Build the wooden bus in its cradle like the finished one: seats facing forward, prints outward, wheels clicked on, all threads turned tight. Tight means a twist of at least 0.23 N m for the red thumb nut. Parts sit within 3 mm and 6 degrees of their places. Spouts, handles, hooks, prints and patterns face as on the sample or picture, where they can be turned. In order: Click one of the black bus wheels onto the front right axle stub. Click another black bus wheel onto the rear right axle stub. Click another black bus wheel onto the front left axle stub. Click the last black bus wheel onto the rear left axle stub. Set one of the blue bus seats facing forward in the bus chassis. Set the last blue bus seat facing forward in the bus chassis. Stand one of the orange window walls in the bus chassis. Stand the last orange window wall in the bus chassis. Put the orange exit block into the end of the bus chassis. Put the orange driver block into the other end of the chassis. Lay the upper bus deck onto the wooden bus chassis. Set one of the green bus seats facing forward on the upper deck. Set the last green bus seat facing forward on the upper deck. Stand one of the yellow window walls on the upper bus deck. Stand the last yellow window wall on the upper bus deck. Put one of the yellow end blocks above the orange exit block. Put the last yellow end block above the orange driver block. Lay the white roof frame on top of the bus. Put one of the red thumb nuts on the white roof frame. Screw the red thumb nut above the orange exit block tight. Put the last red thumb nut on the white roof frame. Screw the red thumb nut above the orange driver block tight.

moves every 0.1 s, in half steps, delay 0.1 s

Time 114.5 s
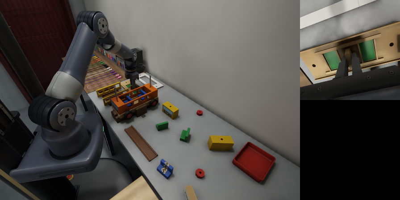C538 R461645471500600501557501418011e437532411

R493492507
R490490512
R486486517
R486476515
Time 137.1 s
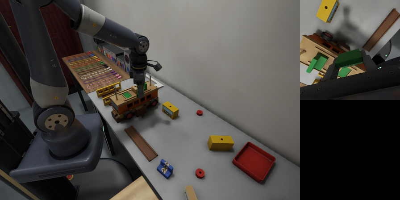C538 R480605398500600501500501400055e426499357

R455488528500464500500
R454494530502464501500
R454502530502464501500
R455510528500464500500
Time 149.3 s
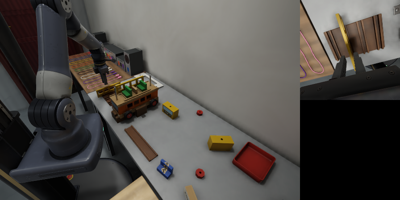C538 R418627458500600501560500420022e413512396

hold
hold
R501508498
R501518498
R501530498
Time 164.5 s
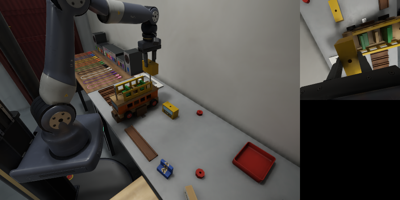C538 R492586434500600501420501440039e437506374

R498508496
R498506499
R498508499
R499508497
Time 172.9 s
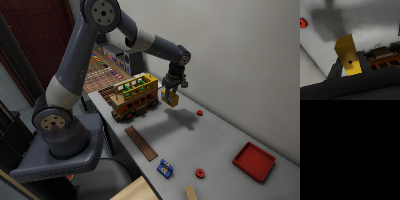C538 R518614407490598515421501439039e458514367

R444402495
R435410493
R424420491
R414428492
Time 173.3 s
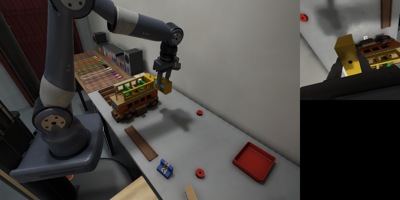C538 R506594406490598515421501439039e443504362

R407442492
R401452491
R397464490500502500500
R392476490
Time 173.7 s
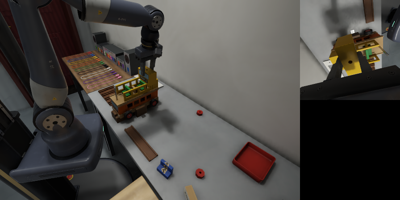C538 R486581404490598515421501439039e424498354

R391490491
R391500491
R398514491
R414526492
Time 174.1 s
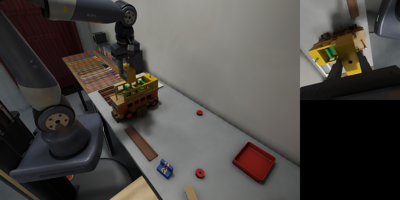C538 R460579402491598515420501440039e404496340

R441532495
R466532497
R487520498
hold
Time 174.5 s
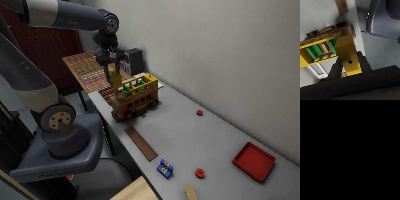C538 R449585401490598515420501440039e401497336

hold
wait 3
R503498499
hold
hold
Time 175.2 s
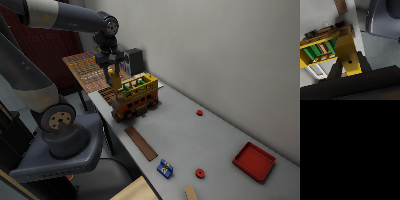C538 R449586401490598515420501440039e401497336

hold
R501502498
R500506500
R500508500
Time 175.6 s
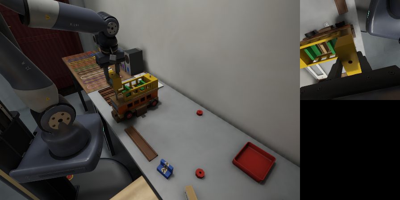C538 R449586401490598515420501440039e401497336

R500508500500502500500
R501508498
R499508497
R499508497
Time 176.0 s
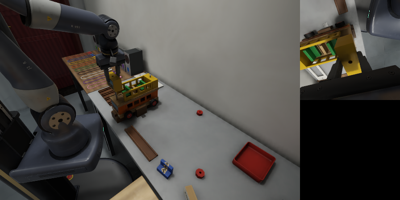C538 R449589401490598515420501440039e402497337

R501508498
R501508498
R500508500
R500508500
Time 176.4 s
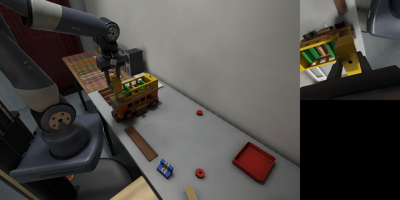C538 R449591401490598515420501440039e403497338

R499508497
R499506497
hold
hold
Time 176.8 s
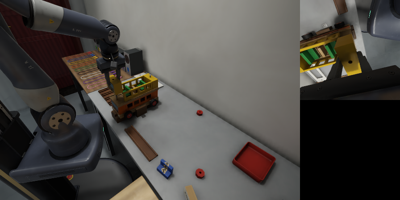C538 R449592401490598515420501440039e403497339

hold
R499500497
R498502496
R499508497
R498514499
R498524499
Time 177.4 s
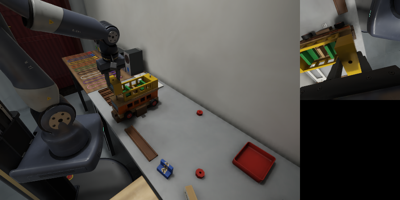C538 R449593401490598515420501440039e404497339

R499530497
R501538498
R501542498
R500540500
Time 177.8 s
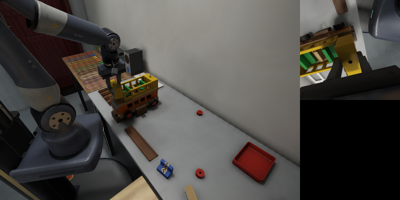C538 R449600401490598515420501440039e406496342

R501532498
R501522498
R501514498
hold
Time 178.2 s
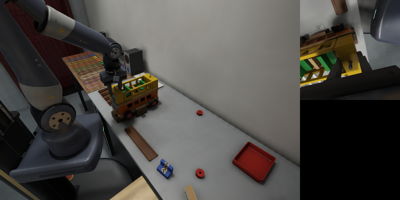C538 R449608401490598515420501441039e411496346

R499502497
hold
R498502499500500500500
R501498498
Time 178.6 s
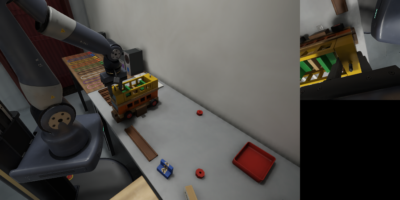C538 R449608401490598515420501441039e411496346

hold
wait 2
R498500499500500500514
hold
hold
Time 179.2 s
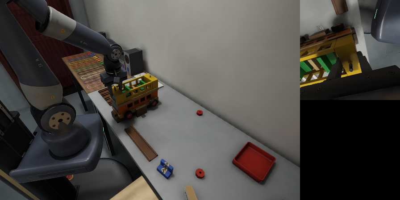C538 R449608401490598515420501441039e411496346

hold
R501498498
R501484498
R501466498
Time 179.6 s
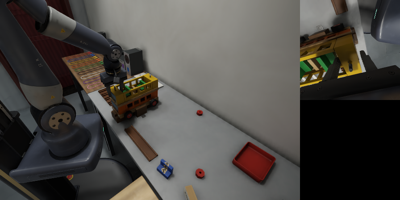C538 R449608401490598515420501441053e411496346

R502446504
R506432516500500500540
R515438539500500500540
R525458561500500500540
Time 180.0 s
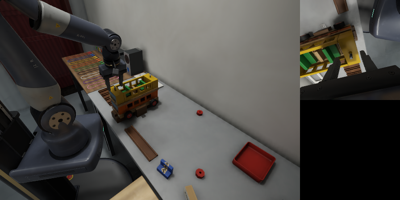C538 R450598403490598515420501440057e407496342

R533482581500500500540
R537500593502500501534
R538516596
R539526594
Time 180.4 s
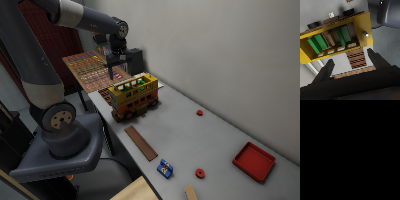C538 R457593422489598515420500440098e419498357

R539532594
R539536594
R536540591
R536542588
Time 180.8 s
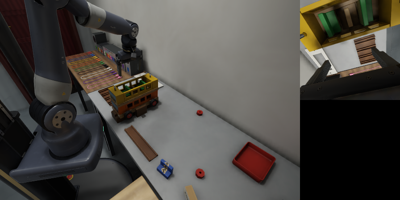C538 R465600443489598515420500440109e431504375

R536546588
R536548588
R535548585
R535550585
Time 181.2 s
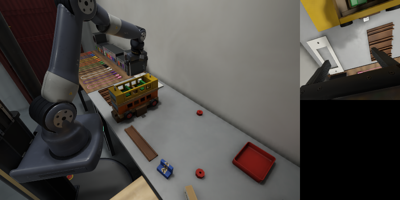C538 R473610462489598515420500440109e440516393

R534554584
R532556583
R533558581
R532560578
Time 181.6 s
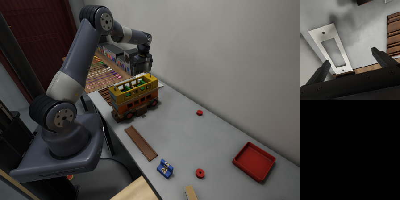C538 R480622481489598515420500440109e448534408

R530562572
R526560562
R519552544
R510540525
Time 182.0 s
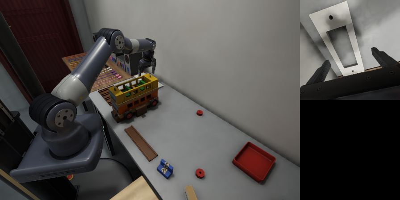C538 R486634495489598515420500440109e452551417

R503520509
R501506503
hold
hold
